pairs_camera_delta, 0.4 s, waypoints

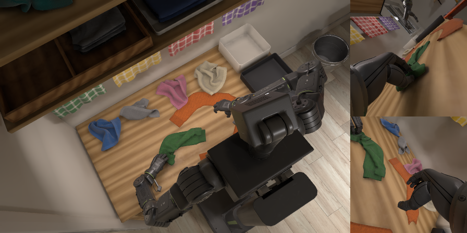R 241 -15 1421, 9 36 93, -87 -42 25, 50, tips 13 8 105, 18 71 105, 3 71 105, -10 71 102, -23 72 91. L -50 238 1499, 36 -12 93, -40 88 27, 3, tips 14 -34 102, 18 -49 105, 3 -51 104, -11 -48 103, -23 -49 92. Base. Camera 2288, -10 -36 -93

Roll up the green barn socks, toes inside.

R: position x=+0 y=+0 z=+0 grip=-1 thumb thumb_x=+0 thumb_y=+0 thumb_z=+0 index index_x=+0 index_y=+0 index_z=+0 middle middle_x=+0 middle_y=+0 middle_z=+0 ring ring_x=+0 ring_y=+0 ring_z=+0 little little_x=+0 little_y=+1 little_z=+0 | L: position x=+1 y=-3 z=+0 rotation rx=+1.1 ry=+0.3 rz=-0.4 grip=-3 thumb thumb_x=+0 thumb_y=-8 thumb_z=-3 index index_x=-1 index_y=+8 index_z=-3 middle middle_x=+0 middle_y=+4 middle_z=-1 ring ring_x=+0 ring_y=+3 ring_z=-1 little little_x=+1 little_y=+3 little_z=+0 | base forward=+0 left=+0 turn_left=+0.0
